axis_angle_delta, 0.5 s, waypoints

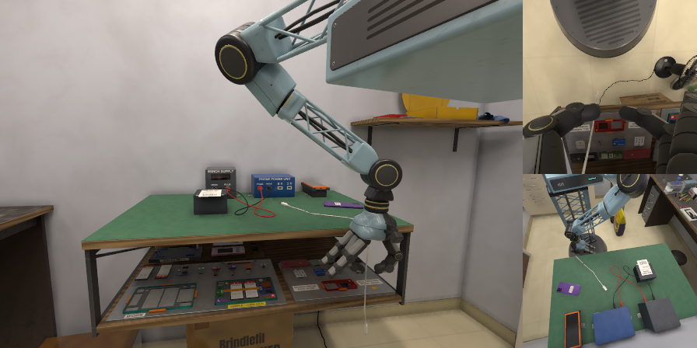R 375 -94 725, 2 3 -100, 33 94 4, 28, tips 0 -27 158, 30 122 159, 0 24 160, -30 121 160. Camera -81 423 1076, 92 -38 -12, -38 -92 1

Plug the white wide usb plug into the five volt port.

position: -0.4 0.2 0.1; gripper: 2.8; thumb: 0.0 0.0 0.1; index: 0.0 0.3 -0.3; middle: 0.0 0.0 0.0; ring: 0.0 0.4 -0.3
